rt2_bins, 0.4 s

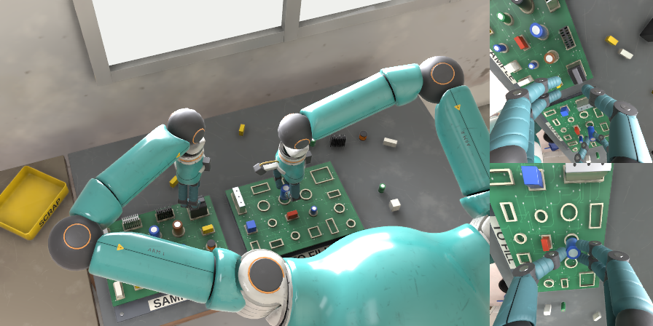R 390 94 78, 5 1 -100, 99 12 5, 12, tips 0 -15 145, 12 15 146, -12 15 146. L 391 311 131, -1 0 -100, 94 -35 -1, 31, tips 0 24 145, 12 -23 146, -12 -23 146. Base. Camera -328 350 1289, 55 -12 -83, -20 -98 1

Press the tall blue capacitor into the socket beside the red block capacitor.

0 128 129 119 127 130 128 255 128 128 128 128 128 128 128 128 128 128 128 128 128 128 128 192 128 128 128 128 128 128 128 128 128 128 128 128
